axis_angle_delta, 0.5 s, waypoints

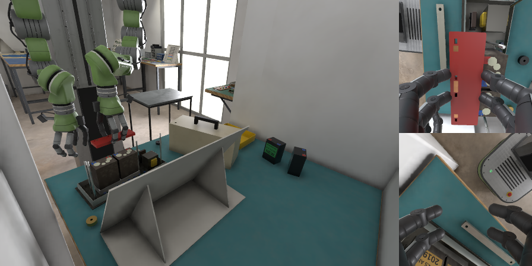R 330 -218 92, -1 0 -100, -75 66 0, 60, tips 18 -37 138, 18 38 138, -18 38 139, -18 -38 139. L 434 -113 156, 1 -1 -100, 100 7 1, 39, tips 19 28 146, 18 -27 146, -18 -27 146, -18 28 146. Base. Camera 1060 -357 494, -59 67 -45, 72 69 7

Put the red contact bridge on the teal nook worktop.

right position: 0.0 0.0 0.0; rotation: -0.96 -0.28 0.01 0.1; gripper: 5.9; thumb: 0.0 0.1 0.0; index: 0.0 -0.1 0.0; middle: 0.0 0.0 0.0; ring: 0.0 0.0 0.0
left position: -6.7 3.7 -10.5; rotation: 0.49 0.67 0.56 0.9; gripper: 2.4; thumb: 0.0 -1.2 -0.3; index: 0.0 1.8 -0.6; middle: 0.0 1.8 -0.6; ring: 0.0 -1.9 -0.5
base: 0.0 0.0 0.0
